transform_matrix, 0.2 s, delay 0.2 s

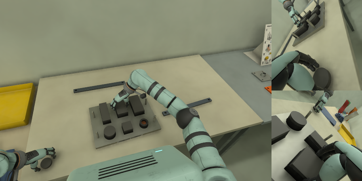R 624 -67 905, 0 0 -100, -6 100 0, 51, tips 13 8 105, 18 71 105, 3 72 105. L 437 296 878, -1 0 -100, -60 80 0, 56, tips 13 -5 105, 18 -73 105, 3 -74 105. Base. Camera 105 17 1583, 66 -21 -72, -27 -96 3
right matrix: -0.998 -0.060 -0.001 0.624 -0.060 0.998 -0.002 -0.067 0.001 -0.002 -1.000 0.905; gripper: 0.051; thumb: 0.013 0.008 0.105; index: 0.018 0.071 0.105; middle: 0.003 0.072 0.105
left matrix: -0.798 -0.602 -0.005 0.437 -0.602 0.798 -0.001 0.296 0.005 0.003 -1.000 0.878; gripper: 0.056; thumb: 0.013 -0.005 0.105; index: 0.018 -0.073 0.105; middle: 0.003 -0.074 0.105
base: 0.000 0.000 0.000

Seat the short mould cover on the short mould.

right matrix: -0.998 -0.060 -0.001 0.624 -0.060 0.998 -0.002 -0.067 0.001 -0.002 -1.000 0.904; gripper: 0.036; thumb: 0.014 0.026 0.103; index: 0.018 0.059 0.104; middle: 0.003 0.065 0.104
left matrix: -0.799 -0.602 -0.004 0.437 -0.602 0.799 0.001 0.296 0.003 0.003 -1.000 0.874
